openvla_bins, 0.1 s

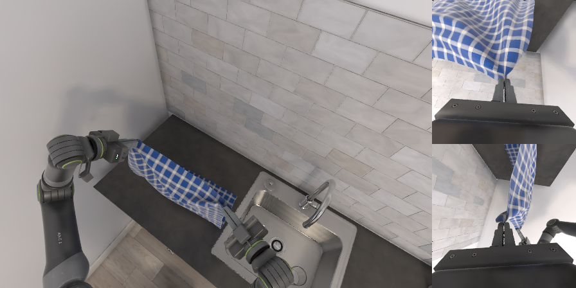R 32 204 668, -52 -52 68, -74 67 -5, 2. L -272 -3 726, 43 -10 90, -81 -47 34, 3. Camera 1267, 6 -56 -83

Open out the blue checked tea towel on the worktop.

122 141 131 121 122 126 0 122 141 131 122 125 131 12
